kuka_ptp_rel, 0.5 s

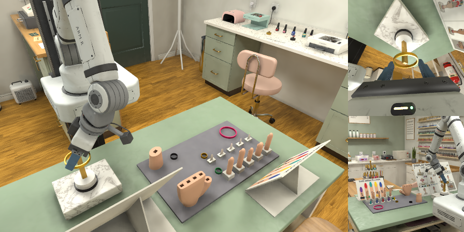R joints 8 30 117 -33 56 -33, 446 -152 1016, -34 -41 -85, 76 -65 1, 67. Torso joints 601. Base. Camera 975 -214 1478, -66 48 -58, 59 81 0

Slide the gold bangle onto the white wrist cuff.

PTP_REL {A1 0.00, A2 7.53, A3 0.11, A4 -3.45, A5 -6.31, A6 5.57}
GRIP(56.6)
